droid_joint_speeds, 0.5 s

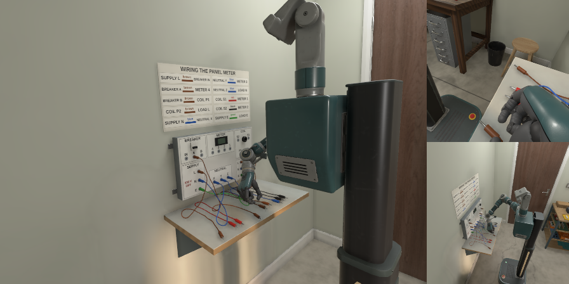R joints 92 50 -126 104 -48 54 122, 345 -125 59, -45 -11 -88, -9 99 -8, 11, tips 17 29 107, 17 66 108, 6 43 74, -10 40 66, -21 39 60. Torso joints 717. Base. Camera -235 580 474, 76 -63 -15, -64 -76 -6

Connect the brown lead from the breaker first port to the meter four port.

[-0.23, 0.14, 0.07, -0.10, 0.21, -0.15, -0.11, 0.89, 0.000, 0.000, 0.000, 0.000, 0.000, 0.000, 0.000, 0.000, 0.000, 0.000, 0.000, 0.000, 0.000, 0.000, 0.000, 0.000, 0.000, 0.000, 0.000]
